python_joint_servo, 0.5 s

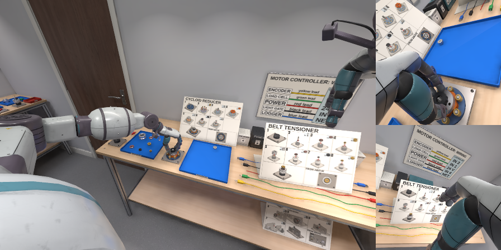R joints 99 21 -50 106 51 -115 60, 694 0 483, 0 0 -100, 100 0 0, 119, tips 21 -13 152, 30 130 154, 6 130 155. L joints 27 82 -26 96 90 -39 -17, 616 585 65, 1 0 -100, -93 36 0, 27, tips 21 -31 153, 34 -78 155, 9 -80 154. Torso joints 518. Camera 156 59 663, 64 56 -53, 66 -75 0
right.servo_j([1.724, 0.375, -0.865, 1.850, 0.888, -2.012, 1.045])
right.gripper.move(0.119)
right.move_thumb(0.021, -0.013, 0.152)
right.move_index(0.030, 0.130, 0.154)
right.move_middle(0.006, 0.130, 0.155)
left.servo_j([0.477, 1.433, -0.447, 1.678, 1.579, -0.683, -0.296])
left.gripper.move(0.027)
left.move_thumb(0.021, -0.031, 0.153)
left.move_index(0.034, -0.078, 0.155)
left.move_middle(0.009, -0.080, 0.154)
torso.move(0.518)

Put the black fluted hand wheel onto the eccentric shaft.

left.servo_j([0.477, 1.425, -0.448, 1.673, 1.575, -0.682, -0.300])
left.gripper.move(0.012)
left.move_thumb(0.022, -0.042, 0.151)
left.move_index(0.033, -0.073, 0.153)
left.move_middle(0.009, -0.076, 0.153)
